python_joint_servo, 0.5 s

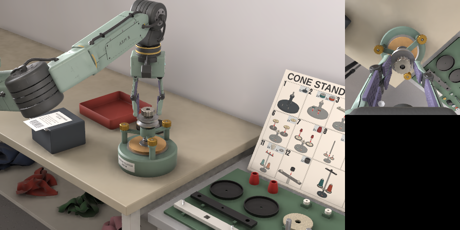R joints 103 106 -71 107 112 -103 -33, 528 -318 965, 0 0 -100, 67 -74 0, 46. Torso joints 592. Base. Camera -433 -1293 1571, 67 62 -42, 69 -73 2
arm.servo_j([1.806, 1.849, -1.238, 1.875, 1.947, -1.790, -0.573])
arm.gripper.move(0.046)
torso.move(0.592)
base.move(0.000, 0.000, 0.000)

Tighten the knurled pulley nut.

arm.servo_j([1.805, 1.849, -1.235, 1.874, 1.947, -1.791, -1.680])
